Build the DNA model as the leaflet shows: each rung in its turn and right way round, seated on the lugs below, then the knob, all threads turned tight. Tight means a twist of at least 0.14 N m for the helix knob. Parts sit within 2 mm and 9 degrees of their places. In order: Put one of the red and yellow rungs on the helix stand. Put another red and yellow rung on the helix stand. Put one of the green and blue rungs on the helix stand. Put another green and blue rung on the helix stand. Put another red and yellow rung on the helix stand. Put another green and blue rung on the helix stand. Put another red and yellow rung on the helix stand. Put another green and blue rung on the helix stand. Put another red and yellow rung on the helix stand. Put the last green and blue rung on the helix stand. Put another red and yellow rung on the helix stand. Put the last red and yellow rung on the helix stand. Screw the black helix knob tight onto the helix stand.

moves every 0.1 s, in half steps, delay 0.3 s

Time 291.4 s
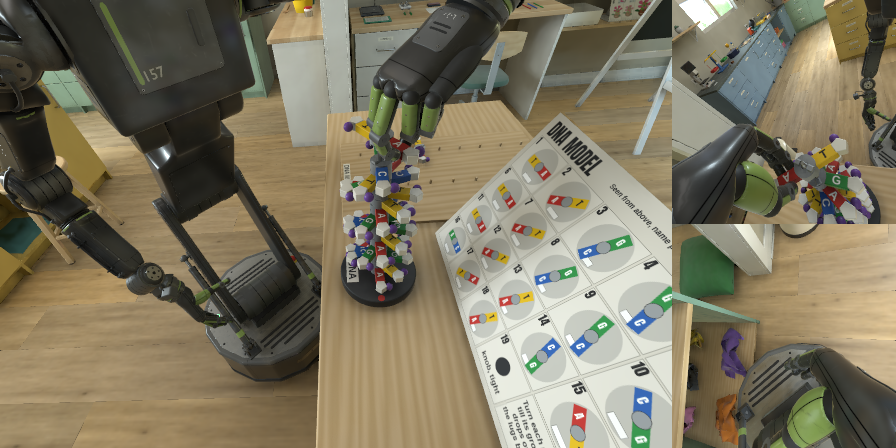C545 R407689364569548554497577436096t515488623i521606624m504606625r487607622l472604602e335587377 L514551332491599507582503557010t515466624i523440625m506440625r490457556l478458551e529510412

L499510502500498500500
L502506501500492500500
L503504503500488500500
L502502504500488500500
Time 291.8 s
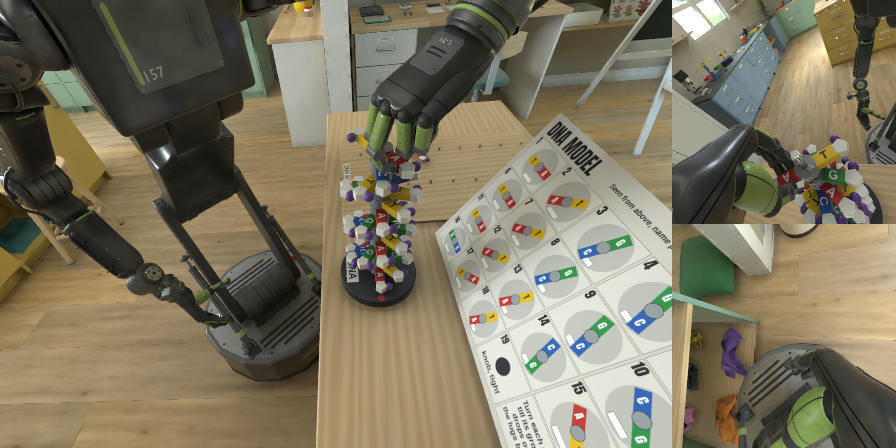C545 R407689364569548554497577436096t515488623i521606624m504606625r487607622l472604602e335587377 L513555332490599506585505553010t515466624i524440625m506440625r490457556l478458551e529512412

L502500504500492500500
L500500500500502500500
L498500499500510500500
L497500500500508500500
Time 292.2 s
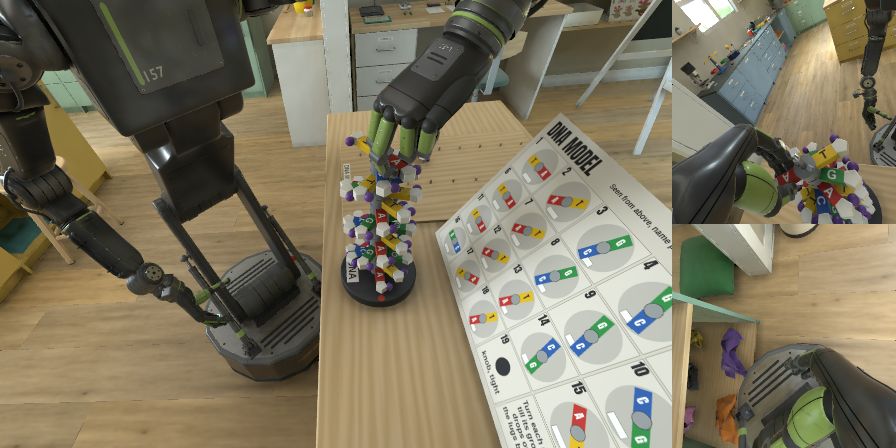C545 R407689364569548554497577436096t515488623i521606624m504606625r487607622l472604602e335587377 L514556332490599506581505559010t514466624i524440625m506440625r490457556l478458551e530513414

L497500500500504500500
hold
hold
Lt502486495i499508498m500507497
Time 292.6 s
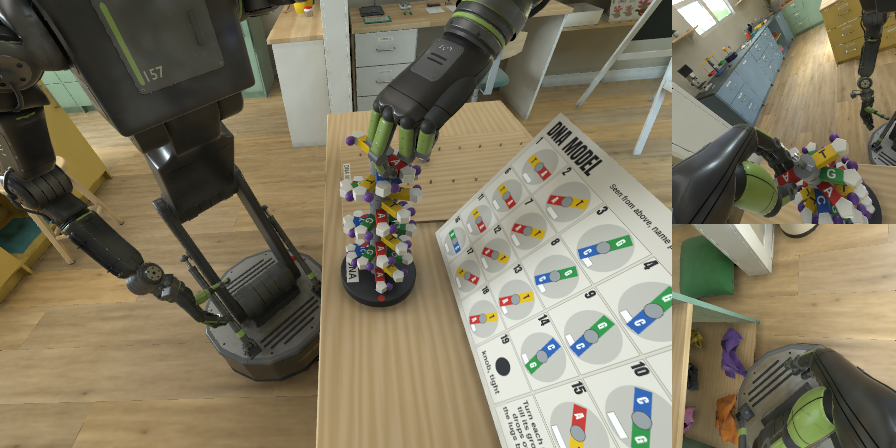C545 R407689364569548554497577436096t515488623i521606624m504606625r487607622l472604602e335587377 L514556332490599506583505556010t514466624i524440625m506440625r490457556l478458551e529513413

Lt501495499i500503499m500502499
Lt500501500i500499500m500499500
Lt500503500i500497500m500497500
Lt500503500i500497500m500497500
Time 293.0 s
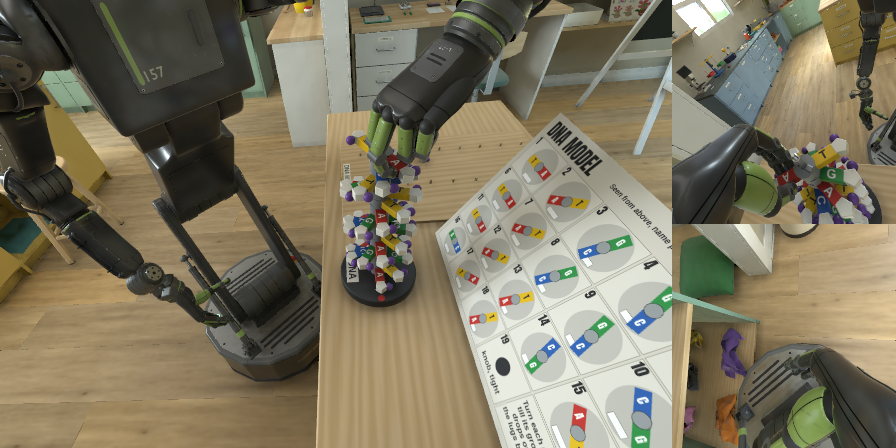C545 R407689364569548554497577436096t515488623i521606624m504606625r487607622l472604602e335587377 L514556332490599506583505556011t515466624i524440625m506440625r490457556l478458551e529513413

hold
L499494502t500505500i500495500m500494500r500501502l500501501
L501478498t500506500i499494500r500500504l501502505
L505458494500498500500r500501504l500501503e492474491
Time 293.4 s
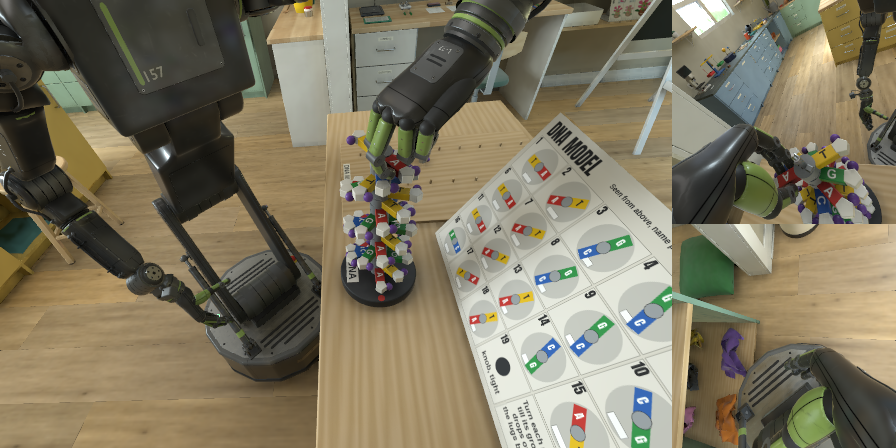C545 R407689364569548554497577436096t515488623i521606624m504606625r487607622l472604602e335587377 L514556332490599506583505556017t515469624i524437625m507436626r490457556l478458551e529513413

L510450485500490500500r500501503l501502503
L518452476500480500500r500503504l501502503
L527462478500470500500r500502504
L533474489501464498500
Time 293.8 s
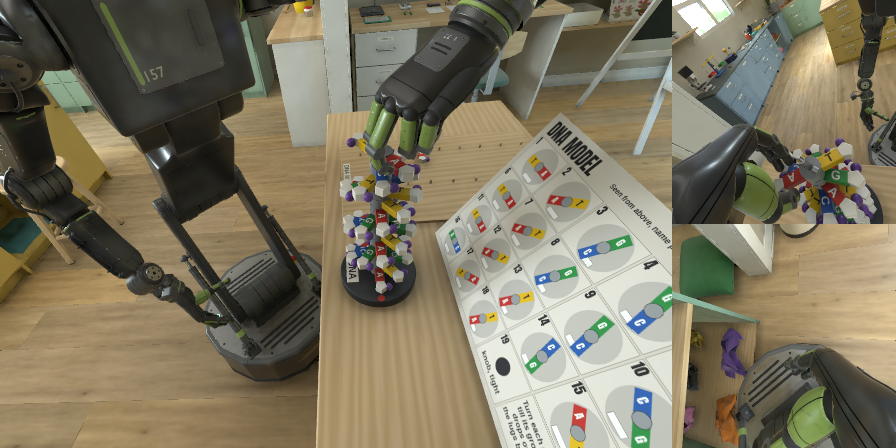C545 R407689364569548554497577436096t515488623i521606624m504606625r487607622l472604602e335587377 L514552331490599506582505556028t515475624i524431625m507431625r490458560l478460555e529511412

L535494512500462497500r500500502l500500502
L530510532498462499500r500500502
L530524550500462500500e525500583
L530532560500462500500l500499501e522498591
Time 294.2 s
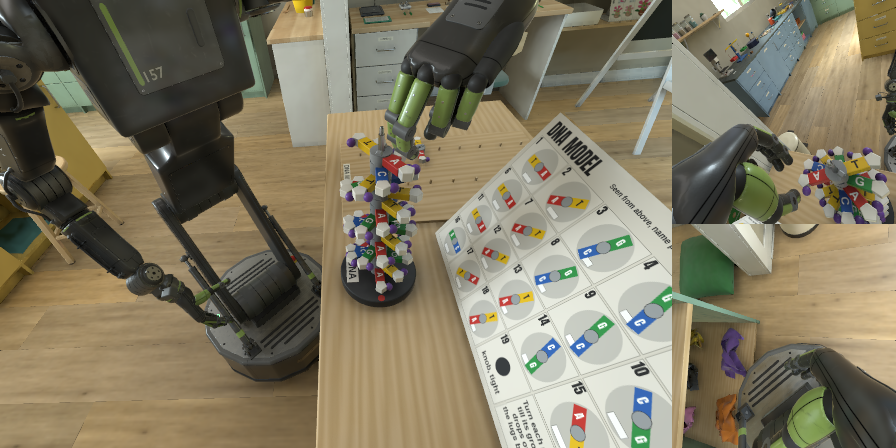C545 R407689364569547554497577436096t515488623i521606624m504606625r487607622l472604602e335587377 L520544327489599505569504572029t515475624i523431625m507431625r490460564l479462558e528506411

L528536565500462500500
L528536565500464500500
L528536565500464500500
L528536565501462498500
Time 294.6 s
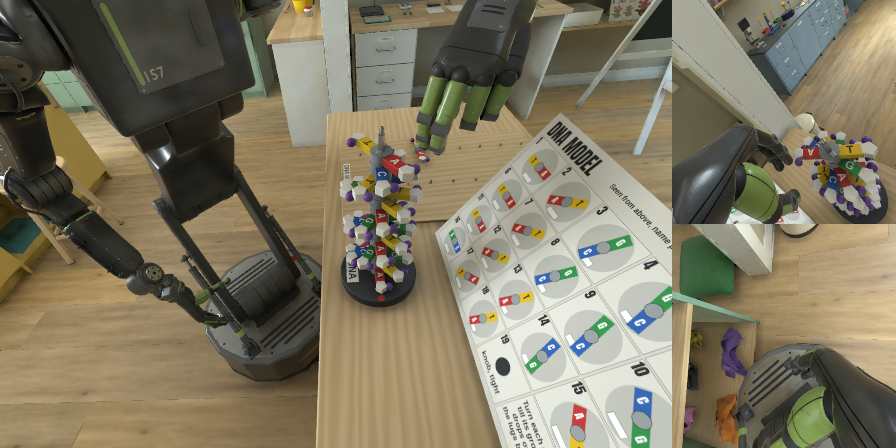C545 R407689364569548554497577436096t515488623i521606624m504606625r487607622l472604602e335587377 L527549336489599502546504589029t515475624i523431625m507431625r490460566l478462559e533506428

L527538563501462498500e495504578
L526538565500464500500e491504577
L523538568500464500500e488508575
L522538569501462498500e485512572
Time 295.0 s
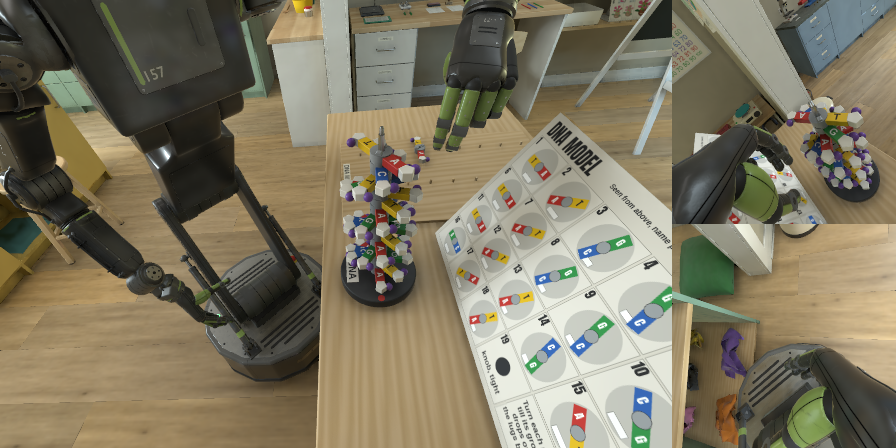C545 R407689364569548554497577436096t515488623i521606624m504606625r487607622l472604602e335587377 L533557349489599499520503598029t515475624i523431625m507431625r490460566l478461560e534508447

L520536571501462498500e481512571
L518536571501462498500
L515536571500462500500
L512536571502462501500
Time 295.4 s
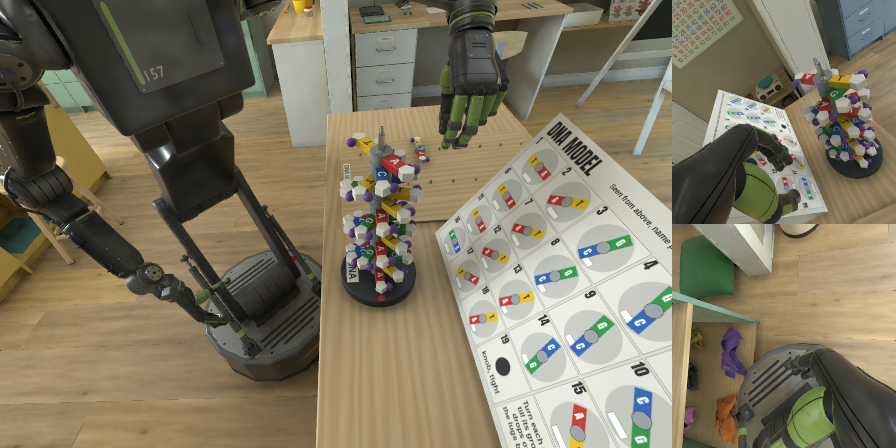C545 R407689364569548554497577436096t515488623i521606624m504606625r487607622l472604602e335586377 L539566364490599496492503600029t515475624i523431625m507431625r490460566l478461560e532510463

L512536571502464501500
L509536572503464500500
L508536573503462500500
L505536576502462501500
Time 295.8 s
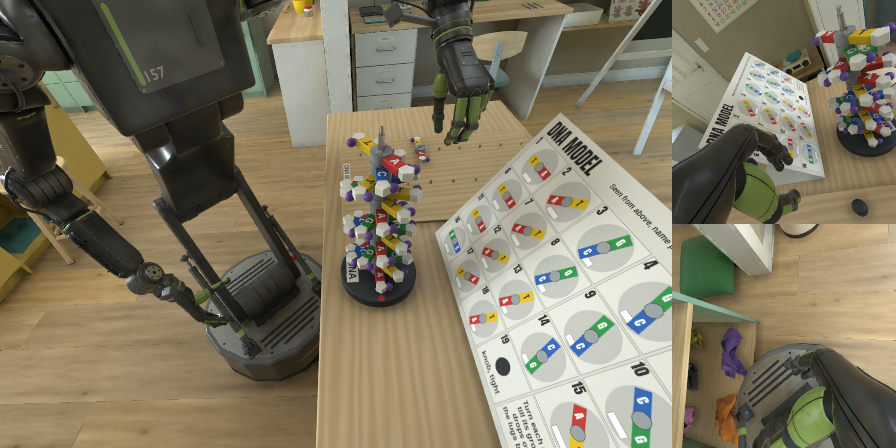C545 R407689364569548554497577436096t515488623i521606624m504606625r487607622l472604602e335587377 L543574379491599494464503593029t515475624i523431625m507431625r490460566l478461560e527514479

L502536576502462501500
L501536578502462501500
L501536578502462501500
L501536578503464500500
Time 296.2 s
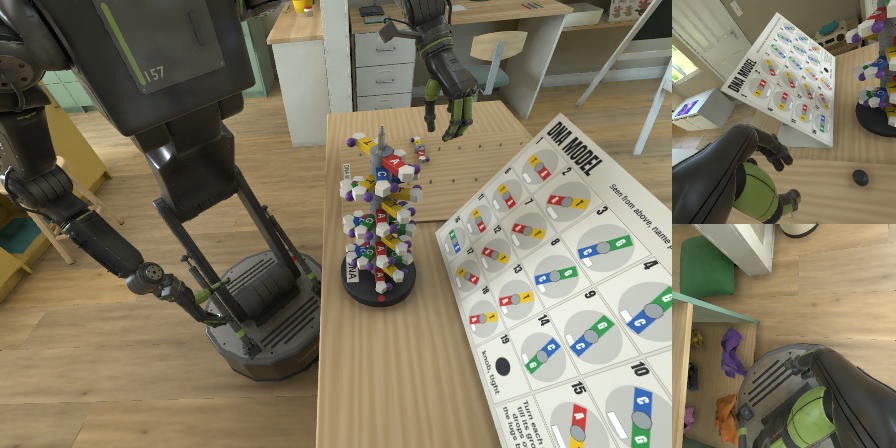C545 R407689364569548554497577436096t515488623i521606624m504606625r487607622l472604602e335587377 L545583397493599492437502578029t515475624i523431625m507431625r490460566l478461560e516522495

L501536578503464500500
L498536578502462501500
L499536577502462501500
L499536571503464500500
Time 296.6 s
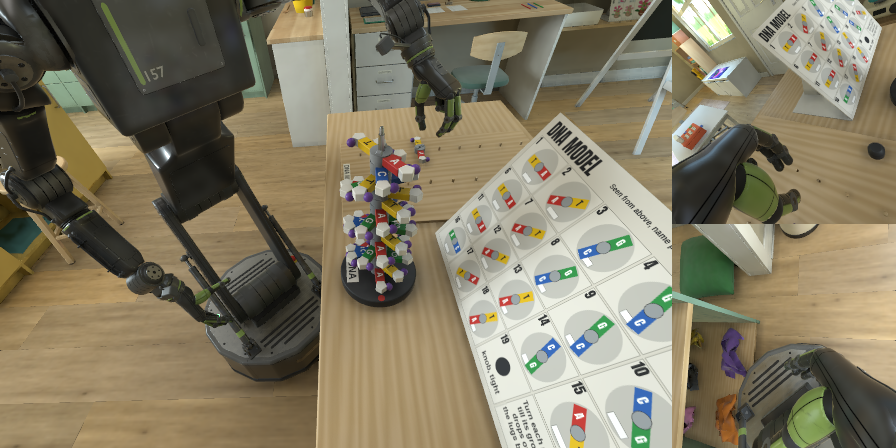C545 R407689364569548554497577436096t515488623i521606624m504606625r487607622l472604602e335587377 L546590412495599491420501560029t515475624i523431625m507431625r490460566l478461560e508525503

L503534564501464498500e469502518
L504534559500464500500e477492514
L504536559502468501500e484488510
L504540559502472501500e488486508
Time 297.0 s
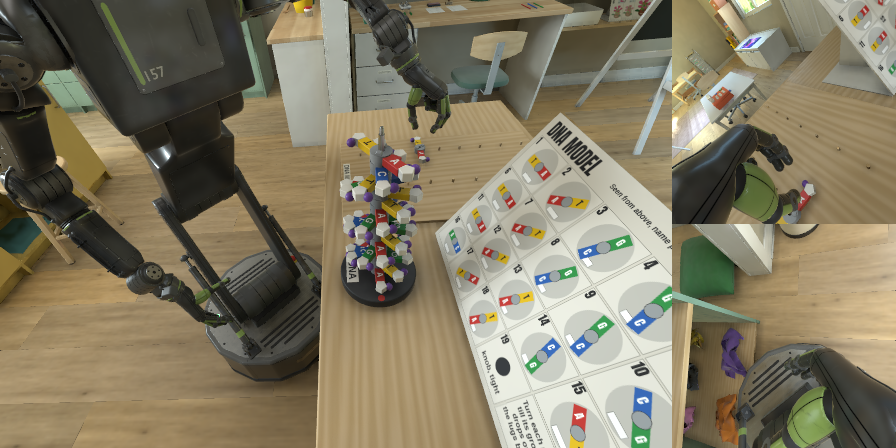C545 R407689364569548554497577436096t515488623i521606624m504606625r487607622l472604602e335587377 L546598429497600491406501535029t515475624i523431625m507431625r490460566l478461560e497528510

L506536548503478500500e497488503
L506528532503484500500e507488498
L504514514500492500500
hold
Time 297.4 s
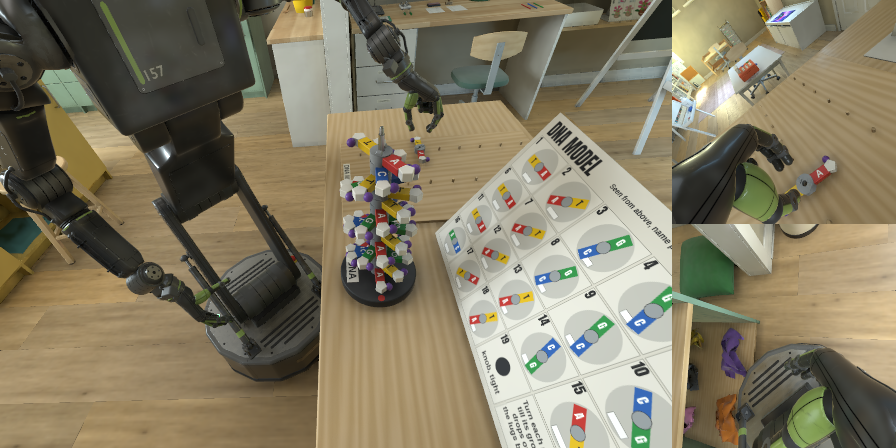C545 R407689364569548554497577436096t515488623i521606624m504606625r487607622l472604602e335587377 L547606442499600490401500512029t515475624i523431625m507431625r490460566l478461560e493526513

hold
hold
hold
hold
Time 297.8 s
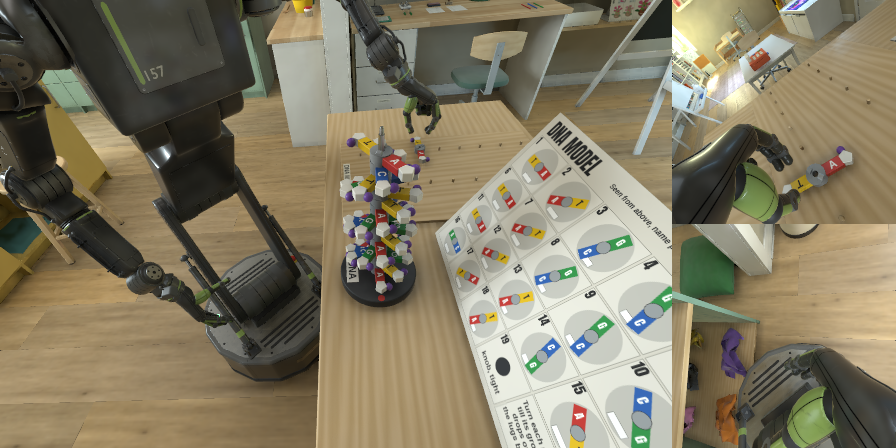C545 R407689364569548554497577436096t515488623i521606624m504606625r487607622l472604602e335587377 L548610447500600490400500504029t515475624i523431625m507431625r490460566l478461560e494524513

L501498493
hold
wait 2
L498516499e516494490
L498534499503498500500e530492484
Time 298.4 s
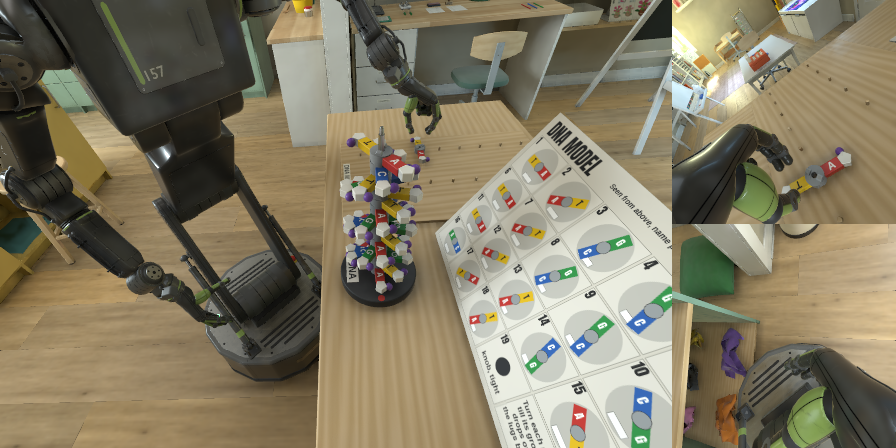C545 R407689364569548554497577436096t515488623i521606624m504606625r487607622l472604602e335587377 L548610447500600491400500504029t515475624i523431625m507431625r490460566l478461560e494524512

L500536500e534494479
L501530498e530494481
L500526497e524496484
L500520497e520498486
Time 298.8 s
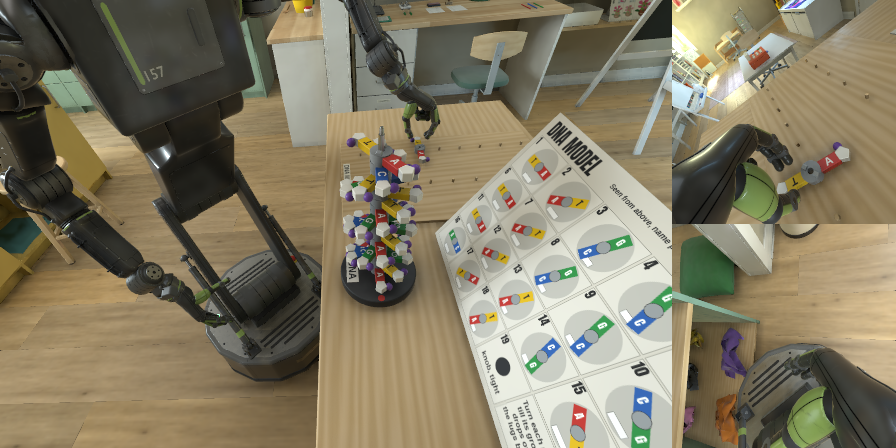C545 R407689364569548554497577436096t515488623i521606624m504606625r487607622l472604602e335587377 L548615447500600491400500504029t515475624i523431625m507431625r490460566l478461560e497524511

L498510499e512498492
hold
L500500497
Lt500495500i500506500m500506500
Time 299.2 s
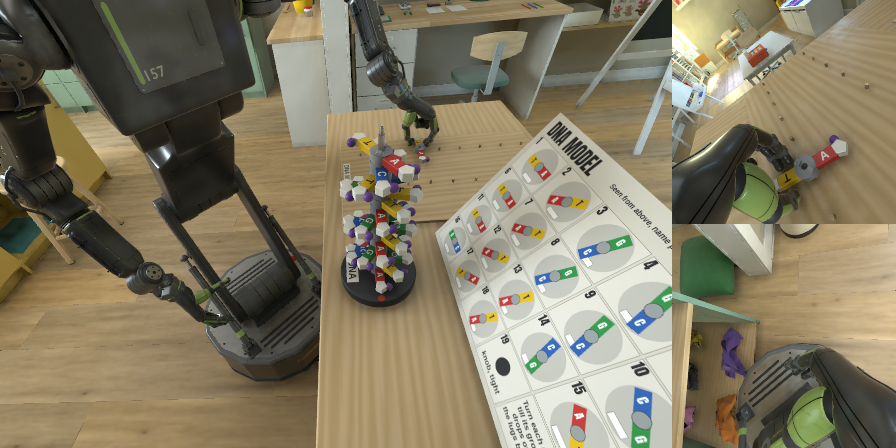C545 R407689364569548554497577436096t515488623i521606624m504606625r487607622l472604602e335587377 L548620447500600492400500504029t515475624i523431625m507431625r490460566l478461560e503522507

Lt500489500i500512500m500512500
hold
Lt501498499i500502499m500502499
Lt501491497i499503498m499503498r500499498l501500498
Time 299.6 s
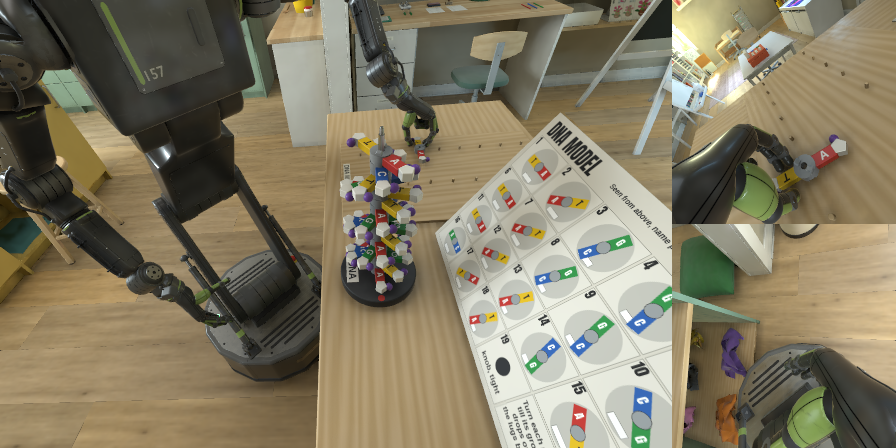C545 R407689364569548554497577436096t515488623i521606624m504606625r487607622l472604602e335587377 L548620447500600492400500503019t515471624i524437626m507437625r490460566l478461560e504523506

Lt502483494i499507497m499506496r500500497
L500496497t502481493i499509497m499508496r500500497l501500497
L500480497t502482494i499510497m500509496r500500497
L500462497r500500497l501500497e483488514
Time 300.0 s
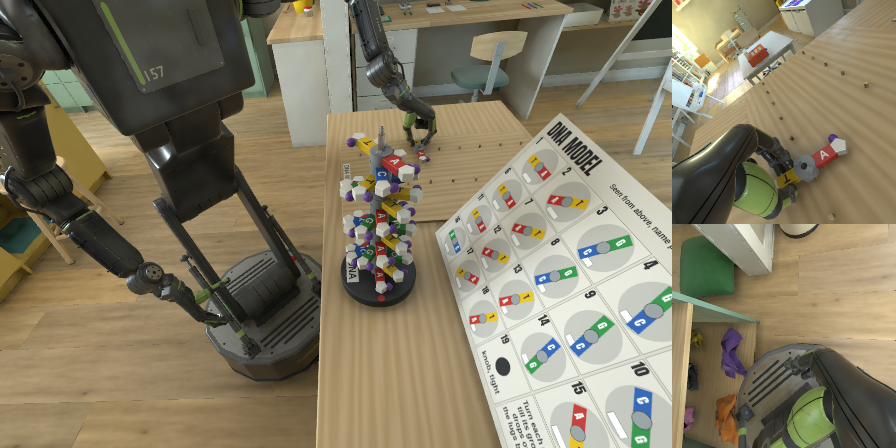C545 R407689364569548554497577436096t515488623i521606624m504606625r487607622l472604602e335587377 L548620447500600492400500503012t515467623i523439625m506440625r490460565l479461559e504523506

Re501498498 L498440490500504500500r500500497e473480519
L496426478500510500500i498509497r500500497l500500498
L490428460500520500500r500499497l500500498
L486438446500532500500
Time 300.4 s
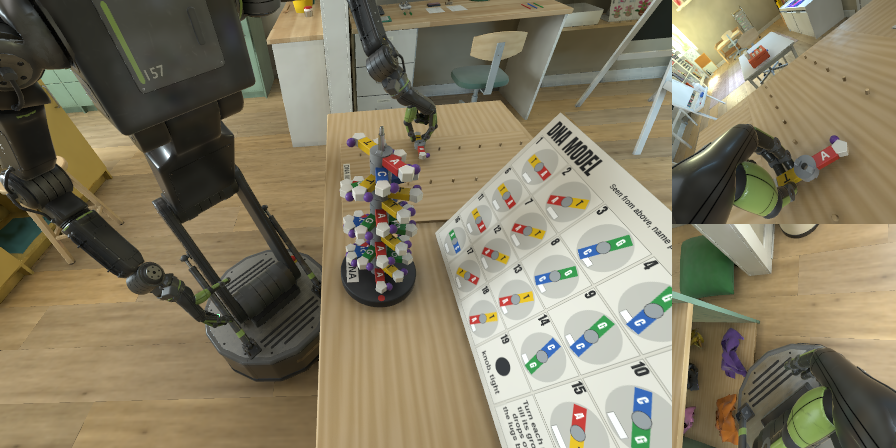C545 R407689364569548554497577436096t515488623i521606624m504606625r487607622l472604602e335586377 L548615447500600492400500504011t515466623i524440625m507440624r490460561l479461555e501521508

L486446437500538500500r500499498l500499498
L486448432500538500500
L482448429500538500500
L483448432500538500500m499508497r500499499l500499499
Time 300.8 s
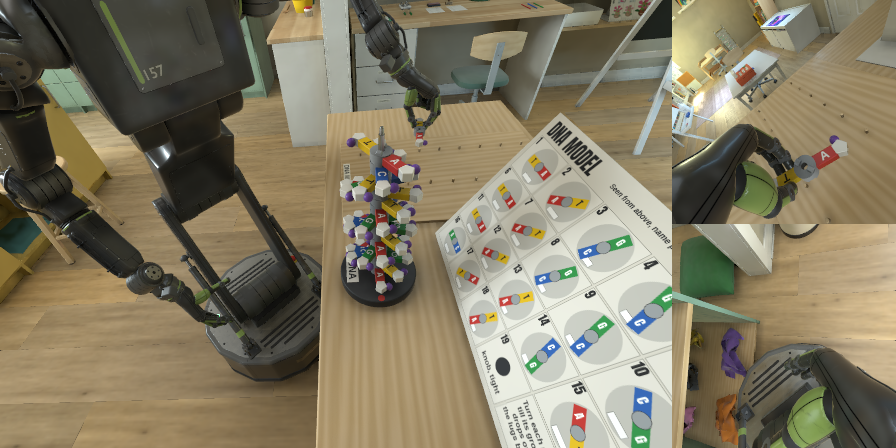C545 R407689364569548554497577436096t515488623i521606624m504606625r487607622l472604602e335586377 L545601438498600492402500522011t515466623i524440625m507440624r490459558l479461553e497518511

L484448430500538500500
L484446430499538502500
L482446429499538502500r499499499l500499500
L484448430500538500500
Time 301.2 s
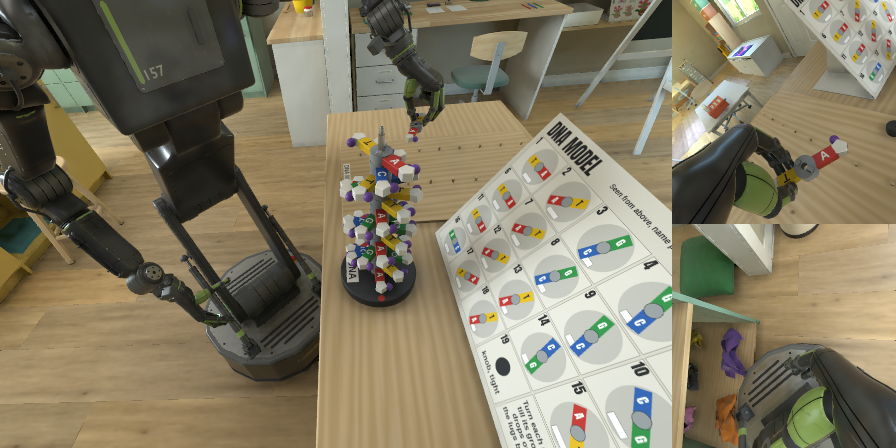C545 R407689364569548554497577436096t515488623i521606624m504606625r487607622l472604602e335586377 L541588422496600493414500551011t515466623i524440625m506440625r490458557l478459551e501517508

L483448432500538500500
L482446429500538500500
L482442423500536500500
L479438418500536500500
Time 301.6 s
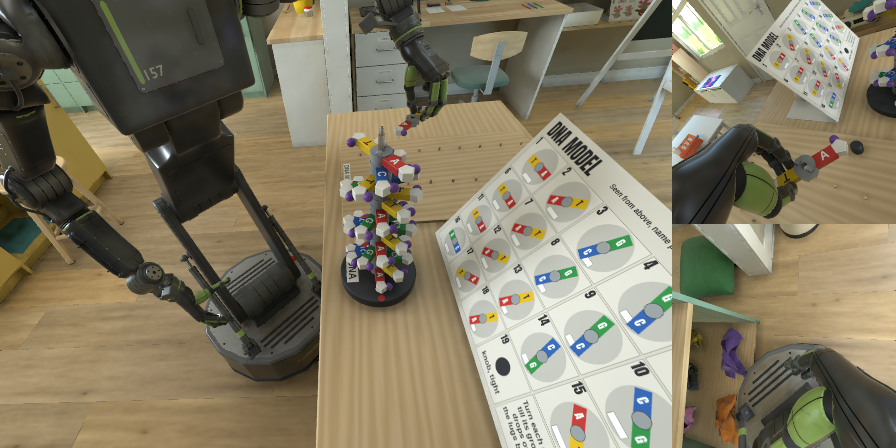C545 R407689364569548554497577436096t515488623i521606624m504606625r487607622l472604602e335586377 L538579409494600494430500571011t515466623i524440625m506440625r490458556l478458551e506518504

L477434414500534500500
L477432411500534500500
L477432411500534500500
Re499500502 L476434412500534500500e549486410
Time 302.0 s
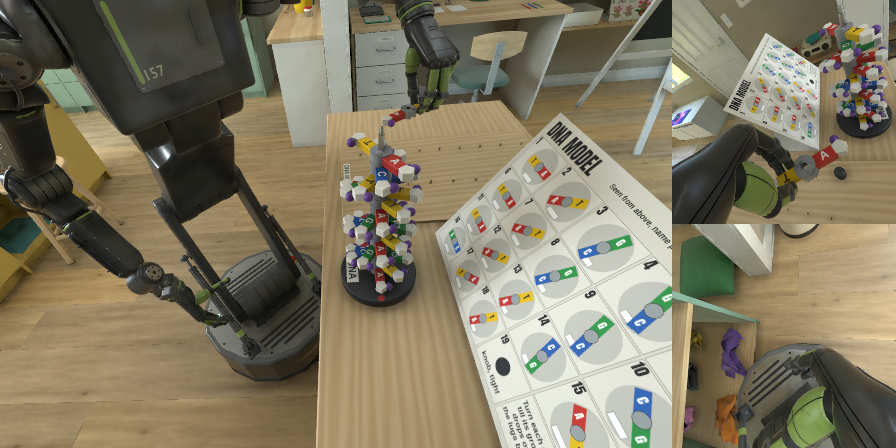C545 R407689364569548554497577436096t515488623i521606624m504606625r487607622l472604602e335586377 L533564391493600496454500589011t515466623i524440625m506440625r490458556l478458551e520521490

L474434411499534502500
L476436410499534502500
L474444405500536500500
L474454403498536499500
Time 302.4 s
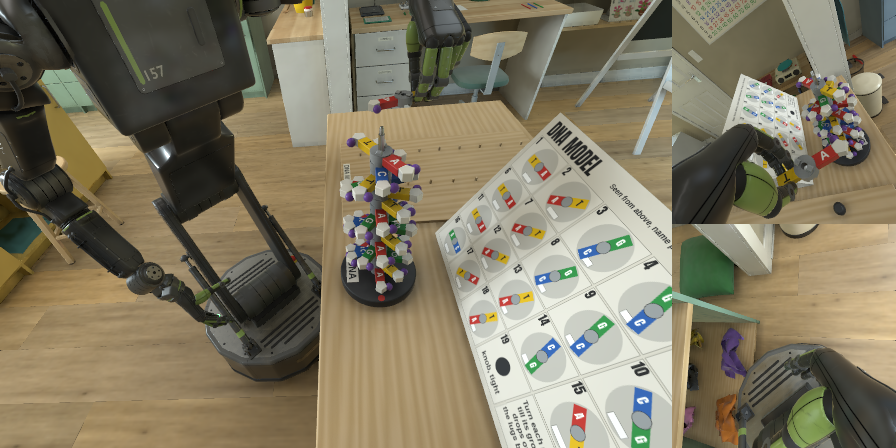C545 R407689364569548554497577436096t515488623i521606624m504606625r487607622l472604602e335586377 L528552375492600498475500597011t515466623i524440625m506440625r490458556l478458551e528520476

L474468405498534499500
L476480410500532500500e505484400
L476492412500530500500
L475500417498528499500
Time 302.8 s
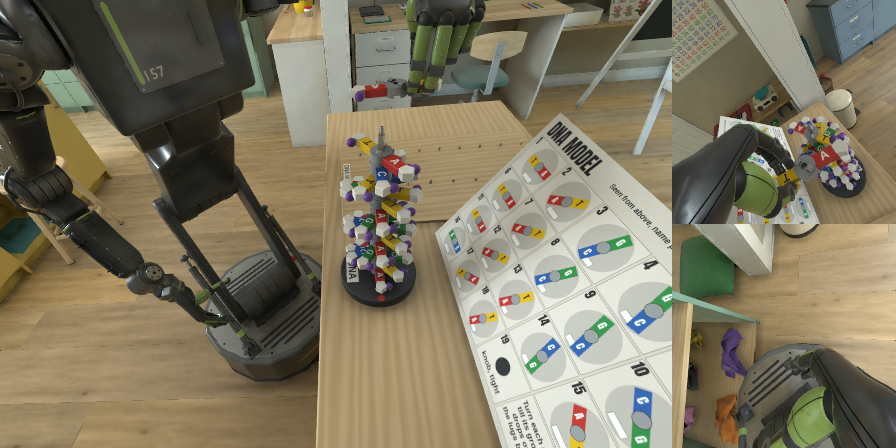C545 R407689364569548554497577436096t515488623i521606624m504606625r487607622l472604602e335586377 L523541355491600500502500600011t515466623i524440625m506440625r490458556l478458551e535517453

L478504431498522499500
L485506447498516499500
L492502472
hold
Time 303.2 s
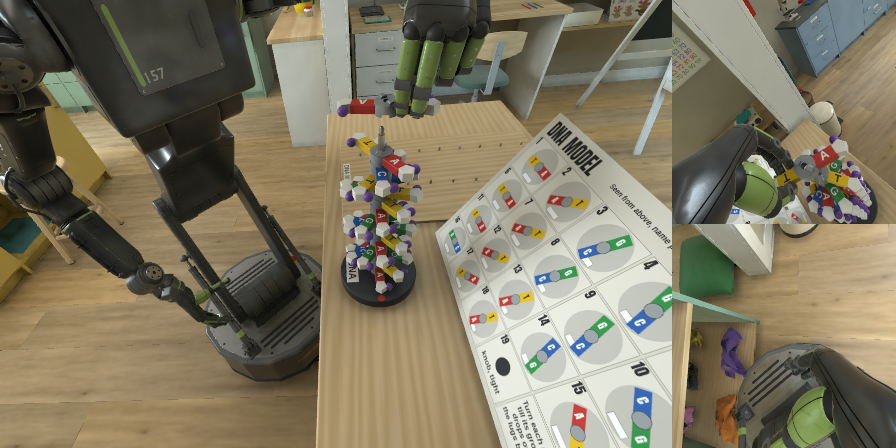C545 R407689364569548554497577436096t515488623i521606624m504606625r487607622l472604602e334587378 L517540336492600502524500597011t515466623i524440625m506440625r490458556l478458551e534515432

L499498504499500502500
hold
L499498502500500500500
hold
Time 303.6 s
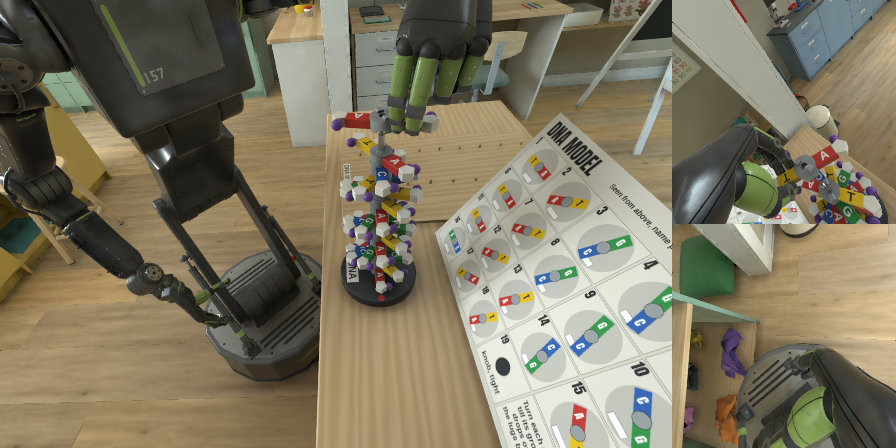C545 R407689364569548554497577436096t515488623i521606624m504606625r487607622l472604602e335587377 L516541331492600502529500596011t515466623i524440625m506440625r490458556l478458551e533515424

L499500504
L501502508499502502500
L501502511
L501500511499502502500
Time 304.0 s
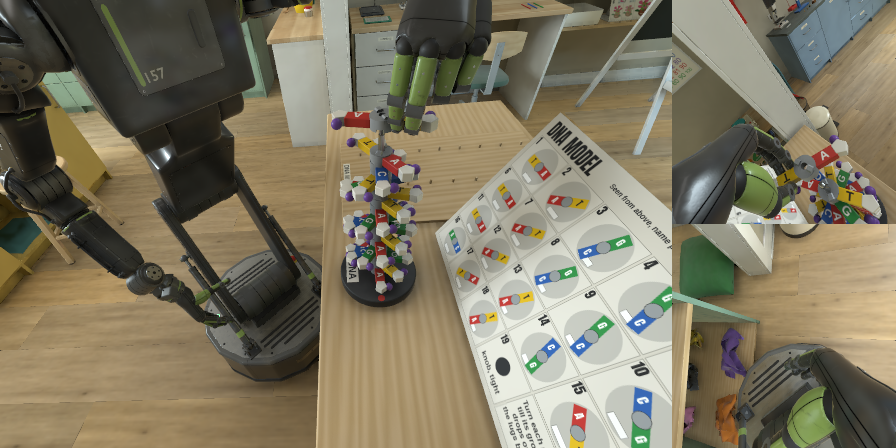C545 R407689364569548554497577436096t515488623i521606624m504606625r487607622l472604602e335587377 L516541331492600502529500596011t515466623i524440625m506440625r490458556l478458551e533515424

L499500510499502502500
L498502509499502502500
L499502510497502500500
L499502510497502500500
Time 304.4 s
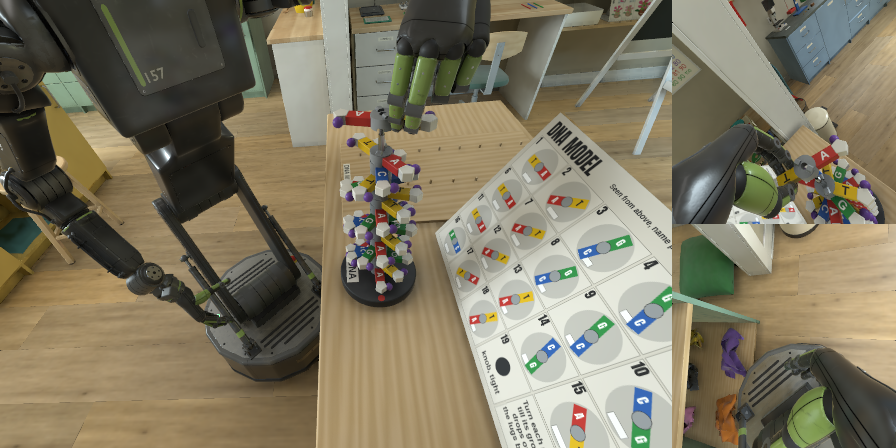C545 R407689364569548554497577436096t515488623i521606624m504606625r487607622l472604602e335587377 L516541333490600502531501595011t515466623i524440625m506440625r490458556l478458551e533516426

L501504508
L501506508
L500508506
L500508503
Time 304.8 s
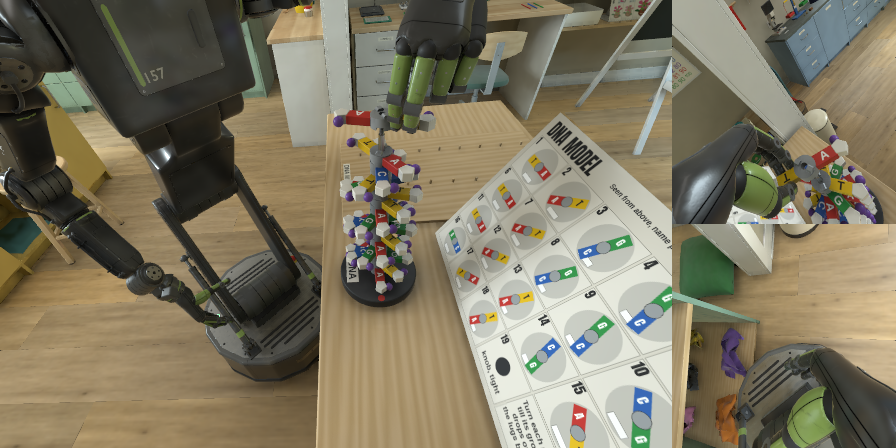C545 R407689364569548554497577436096t515488623i521606624m504606625r487607622l472604602e335587377 L516543335490599500532503595011t515466623i524440625m506440625r490458556l478458551e534518428

L499508502t501483494r500499500
L500508500
L500506500
L500504500
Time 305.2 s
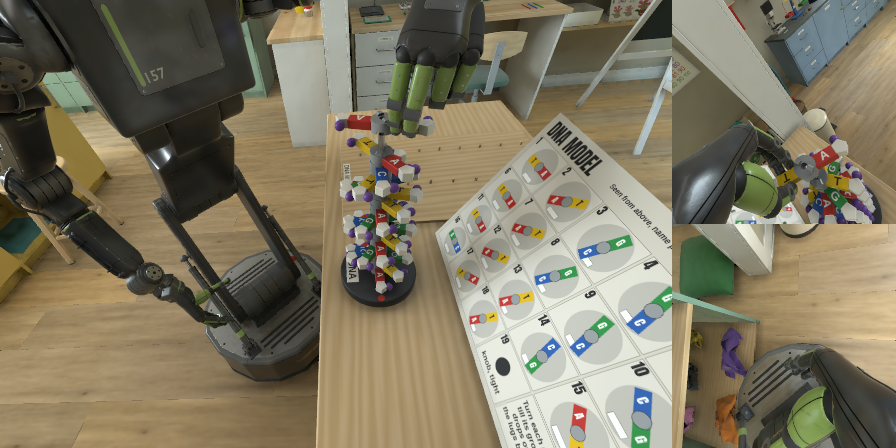C545 R407689364569548554497577436096t515488623i521606624m504606625r487607622l472604602e335587377 L517544336490599500532503595011t515466623i524440625m506440625r490458556l478458551e534519429

L502504501
hold
L500502500
hold
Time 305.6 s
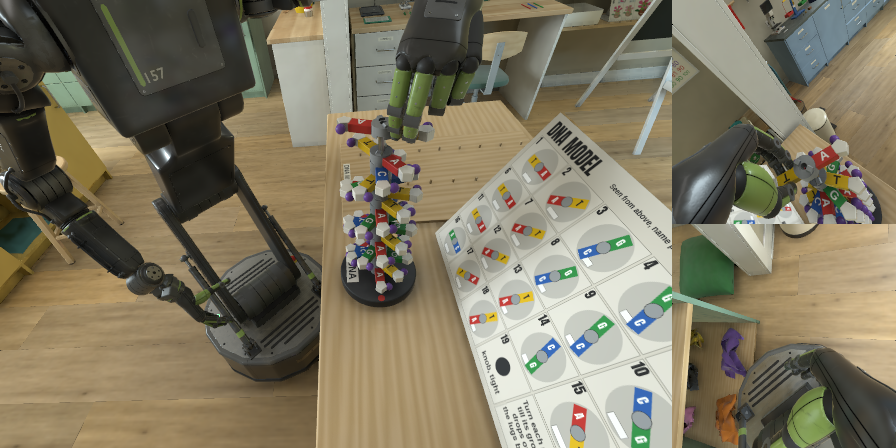C545 R407689364569548554497577436096t515488623i521606624m504606625r487607622l472604602e335587377 L517546336490599500532503595011t514466623i524440625m506440625r490457556l478458551e534520429

L497502500
L496502499
L497504497
hold
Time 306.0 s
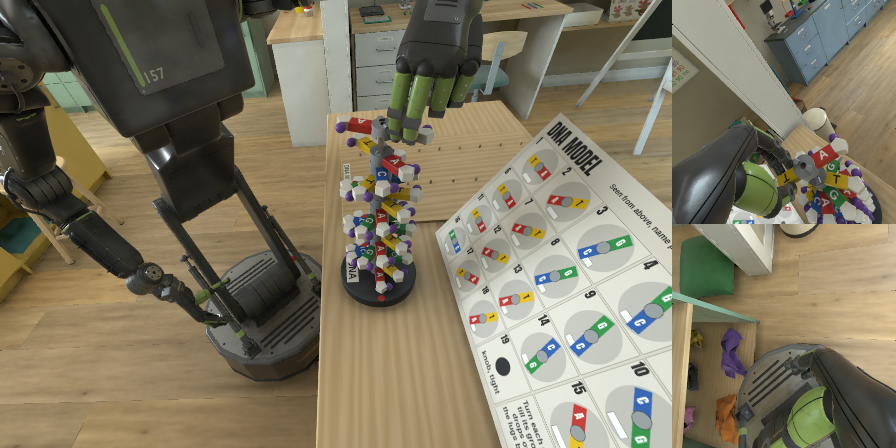C545 R407689364569548554497577436096t515488623i521606624m504606625r487607622l472604602e335587377 L517547336490599500532503595011t514466623i524440625m506440625r490457556l478458551e534520429

L502502501
L503504505
L503504508
L503502505500500500500
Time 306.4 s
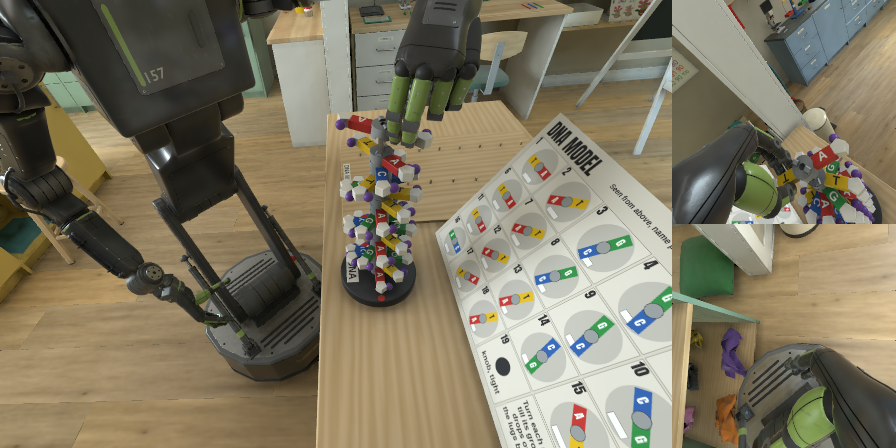C545 R407689364569548554497577436096t515488623i521606624m504606625r487607622l472604602e335587377 L516547335490599500532503595011t514466623i524441625m506439625r490457556l478458551e534520429

L502502501
L498504496
L497504495
L500504497
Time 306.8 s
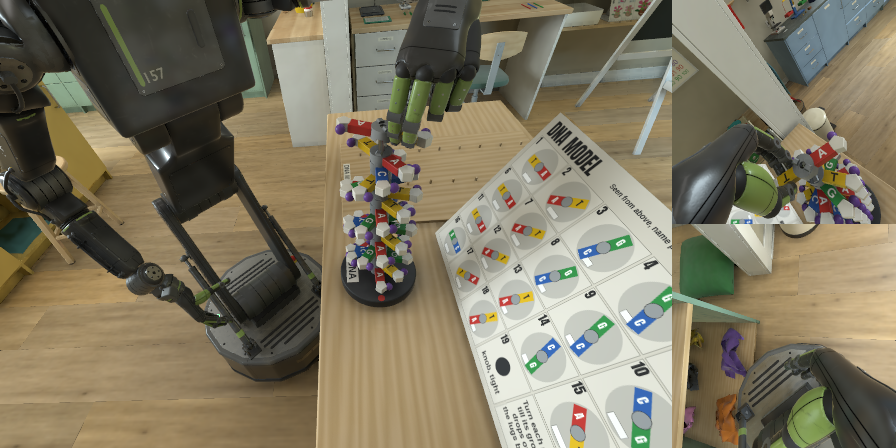C545 R407689364569547554497577436096t515488623i521606624m504606625r487607622l472604602e335587377 L517548336489599500532503595011t515466623i524440625m506440625r490457556l478458551e535521430

L502502501
L502502501
L502502501
hold
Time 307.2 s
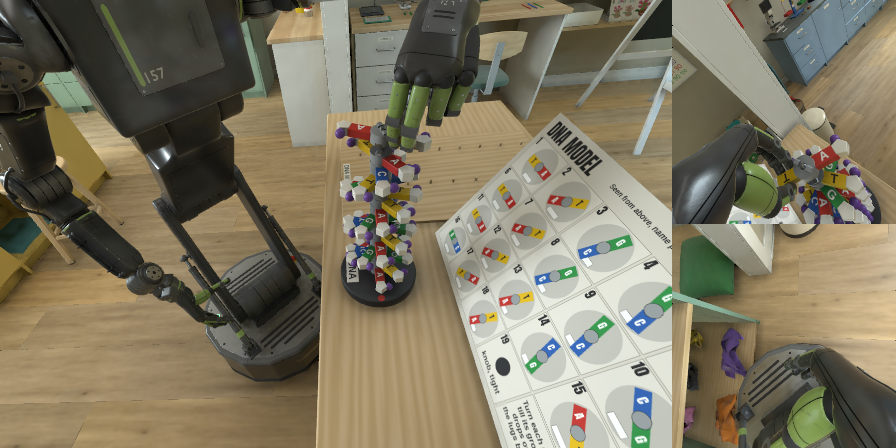C545 R407689364569548554497577436096t515488623i521606624m504606625r487607622l472604602e335587377 L516549335489599500532503595011t514466623i524440625m506439625r490457556l478458551e534521429

hold
hold
L500504500498504499500
L500508500497508500500
L500510500497504500500i498510496m499509496
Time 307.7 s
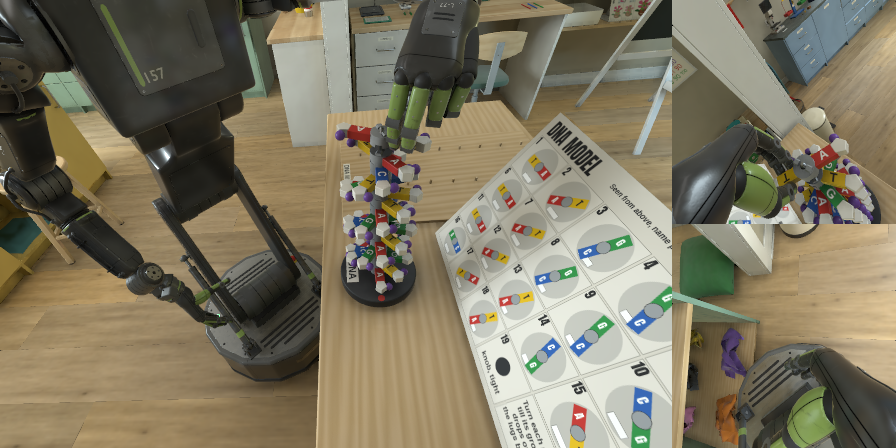C545 R407689364569548554497577436096t515488623i521606624m504606625r487607622l472604602e335587377 L516549336490599500532503595011t514466623i524440625m506440625r490457556l478458551e534521430

L500508500500498500500
L500506503500492500500
L500504503500488500500e501492514
L502502504500488500500
